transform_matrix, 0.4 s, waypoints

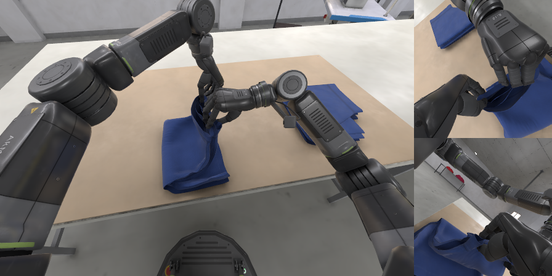R 447 -7 137, -1 57 -82, -14 81 57, 0, tips 13 33 123, 21 46 124, 3 46 125, -13 47 121, -28 49 109. L 558 15 134, -17 44 -88, -15 87 46, 0, tips 16 -49 121, 21 -60 125, 4 -58 124, -13 -57 121, -27 -59 110. Base. Head 0 45. Camera 143 -1 471, 60 0 -80, 0 -100 0
right matrix: -0.991 -0.136 -0.008 0.447 -0.116 0.812 0.572 -0.007 -0.071 0.568 -0.820 0.137; gripper: 0.000; thumb: 0.013 0.033 0.123; index: 0.021 0.046 0.124; middle: 0.003 0.046 0.125; ring: -0.013 0.047 0.121; little: -0.028 0.049 0.109
left matrix: -0.974 -0.147 -0.172 0.558 -0.209 0.875 0.437 0.015 0.086 0.462 -0.883 0.134; gripper: 0.000; thumb: 0.016 -0.049 0.121; index: 0.021 -0.060 0.125; middle: 0.004 -0.058 0.124; ring: -0.013 -0.057 0.121; little: -0.027 -0.059 0.110
base: 0.000 0.000 0.000
head: -0.002 0.784

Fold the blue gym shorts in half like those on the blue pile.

right matrix: -0.991 -0.130 -0.015 0.451 -0.112 0.781 0.615 -0.030 -0.069 0.611 -0.788 0.100; thumb: 0.018 0.063 0.110; index: 0.019 0.031 0.116; middle: 0.005 0.038 0.120
left matrix: -0.974 -0.146 -0.174 0.562 -0.212 0.860 0.465 -0.007 0.082 0.489 -0.868 0.098; thumb: 0.019 -0.070 0.109; index: 0.020 -0.045 0.119; middle: 0.004 -0.054 0.122; ring: -0.012 -0.057 0.122; little: -0.028 -0.059 0.109
